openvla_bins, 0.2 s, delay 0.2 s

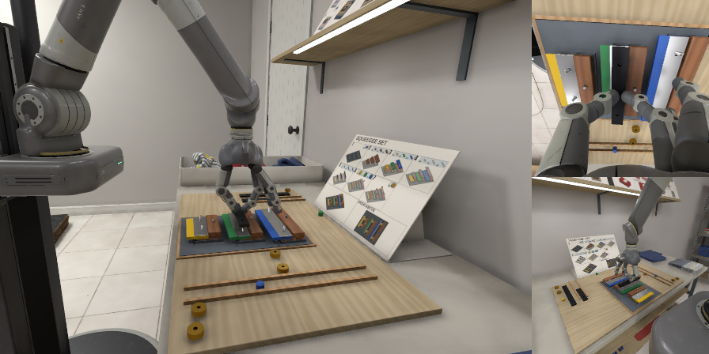R -68 75 764, -3 97 23, 97 -3 25, 3, tips 0 -15 176, 30 94 176, 0 12 178, -30 95 176. Base. Camera 341, 4 -97 -23

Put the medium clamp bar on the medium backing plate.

128 132 129 128 128 128 0 128 128 128 128 128 128 128 128 128 128 128 128 128 128 128
